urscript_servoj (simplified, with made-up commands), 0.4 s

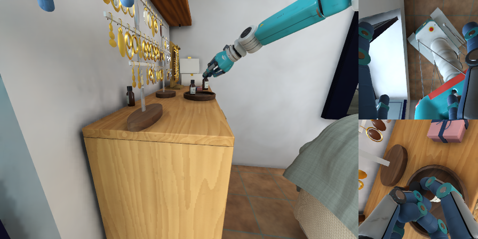R joints 89 88 -103 67 -29 26 -45, 639 -583 106, 80 16 -58, -57 -9 -82, 0, tips 0 12 106, 13 0 127, 0 -16 79, -13 0 127. L joints 114 20 -60 86 -71 103 5, 350 -58 209, 0 0 -100, 0 -100 0, 126, tips 0 73 123, 73 0 123, 0 -73 123, -73 0 123. Torso joints 336. Camera 153 -56 130, 76 -57 -32, -60 -80 0
right: servoj([1.5472, 1.5289, -1.7982, 1.1676, -0.5047, 0.4530, -0.7863])
right: rq_move(255)
right: set_thumb([0.000, 0.012, 0.106])
right: set_index([0.013, 0.000, 0.127])
right: set_middle([0.000, -0.016, 0.079])
right: set_ring([-0.013, 0.000, 0.127])
left: servoj([1.9855, 0.3443, -1.0522, 1.4985, -1.2426, 1.7995, 0.0847])
left: rq_move(0)
left: set_thumb([0.000, 0.073, 0.123])
left: set_index([0.073, 0.000, 0.123])
left: set_middle([0.000, -0.073, 0.123])
left: set_ring([-0.073, 0.000, 0.123])
set_torso([0.336])

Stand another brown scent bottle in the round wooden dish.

right: servoj([1.4862, 1.4558, -1.7570, 1.0864, -0.4691, 0.4489, -0.8252])
right: set_thumb([0.000, 0.014, 0.105])
right: set_index([0.002, 0.000, 0.122])
right: set_middle([0.000, -0.017, 0.079])
right: set_ring([-0.003, 0.000, 0.123])
